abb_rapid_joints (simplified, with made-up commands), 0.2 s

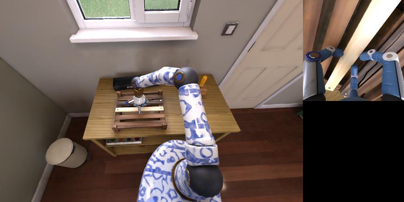R joints -11 64 42 85 -44 53 53, 460 328 49, -9 0 -100, 97 21 -9, 38, tips 0 -35 136, 19 13 131, -19 13 131. Torso joints 576. Base. Camera 11 163 810, 57 10 -82, 17 -99 0
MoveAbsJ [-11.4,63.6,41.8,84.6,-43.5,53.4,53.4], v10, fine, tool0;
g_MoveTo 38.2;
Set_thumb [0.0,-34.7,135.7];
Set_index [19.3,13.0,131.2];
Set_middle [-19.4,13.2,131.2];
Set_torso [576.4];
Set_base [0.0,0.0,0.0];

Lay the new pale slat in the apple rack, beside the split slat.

MoveAbsJ [-11.8,64.4,41.2,84.4,-44.0,52.4,53.6], v50, fine, tool0;
g_MoveTo 23.6;
Set_thumb [0.0,-26.3,133.6];
Set_index [20.2,8.0,130.2];
Set_middle [-20.3,8.2,130.2];
Set_base [-0.2,0.1,0.0];
